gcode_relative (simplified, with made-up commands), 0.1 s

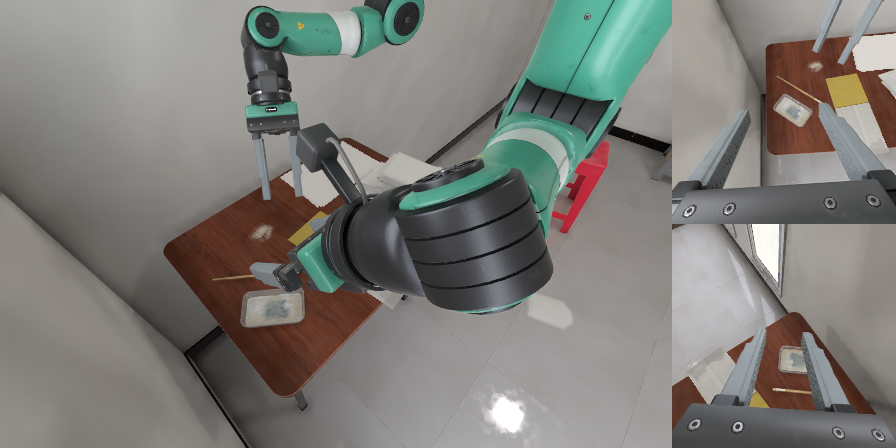R 228 -18 1100, 11 63 -77, 98 -18 -1, 41. L 241 151 1161, 34 -63 -69, -88 -48 0, 80. Base. Camera 250 382 1456, -18 -63 -75, -95 30 -2

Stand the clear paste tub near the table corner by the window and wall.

M100 (base) 5.8 -1.5 -0.5
